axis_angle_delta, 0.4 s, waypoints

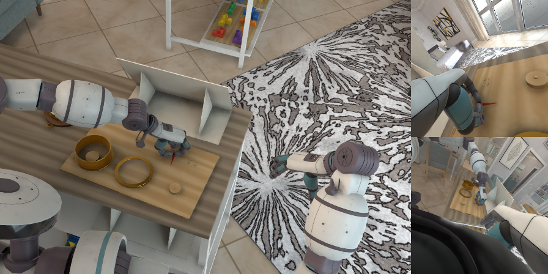R 418 -698 1083, 0 1 -100, 64 77 1, 119, tips 21 -14 152, 30 130 154, 6 130 154. L 672 -319 873, 2 -5 -100, -27 96 -5, 0, tips 24 -44 133, 27 -71 136, 9 -53 89. Base. Camera -320 -405 2143, 65 -2 -76, 4 -100 6

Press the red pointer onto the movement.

right position: 0.0 0.0 0.0; thumb: 0.0 0.0 0.0; index: 0.0 0.0 0.0; middle: 0.0 0.0 0.0
left position: 0.0 0.0 2.0; thumb: 0.0 -0.4 -0.2; index: 0.1 0.5 -0.3; middle: 0.0 0.0 -0.7
base: 0.0 0.0 0.0
